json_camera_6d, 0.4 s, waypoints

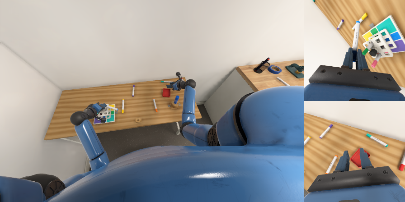R 158 -142 904, -50 -12 86, 74 -57 35, 34. L -355 40 745, 11 -23 97, -69 68 24, 15. Base. Camera 872, 0 -52 -86
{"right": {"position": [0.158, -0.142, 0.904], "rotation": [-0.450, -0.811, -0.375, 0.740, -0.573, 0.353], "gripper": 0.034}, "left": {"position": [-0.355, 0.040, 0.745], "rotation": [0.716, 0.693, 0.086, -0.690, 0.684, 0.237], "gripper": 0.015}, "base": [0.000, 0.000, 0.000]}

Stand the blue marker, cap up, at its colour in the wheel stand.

{"right": {"position": [0.268, -0.180, 0.938], "rotation": [-0.122, -0.960, -0.253, 0.983, -0.152, 0.100], "gripper": 0.034}, "left": {"position": [-0.395, 0.040, 0.727], "rotation": [0.232, 0.942, 0.242, -0.971, 0.240, -0.004], "gripper": 0.000}, "base": [0.000, 0.000, 0.000]}
